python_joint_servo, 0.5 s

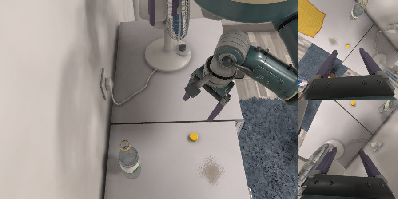R joints 94 13 -83 103 -87 91 -30, 290 15 1217, 4 10 -99, 85 51 9, 74. L joints -43 63 61 136 86 -103 -112, 206 348 1188, 18 -7 -98, 69 -70 18, 74. Torso joints 777. Camera 303 762 1813, 5 -58 -82, -100 0 -6
right.servo_j([1.639, 0.224, -1.452, 1.803, -1.518, 1.587, -0.528])
right.gripper.move(0.074)
left.servo_j([-0.748, 1.097, 1.066, 2.381, 1.500, -1.794, -1.946])
left.gripper.move(0.074)
torso.move(0.777)

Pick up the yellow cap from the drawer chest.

right.servo_j([1.603, 0.148, -1.494, 1.735, -1.567, 1.570, -0.955])
right.gripper.move(0.046)
left.servo_j([-0.780, 0.614, 1.013, 2.372, 1.213, -1.591, -1.325])
left.gripper.move(0.058)
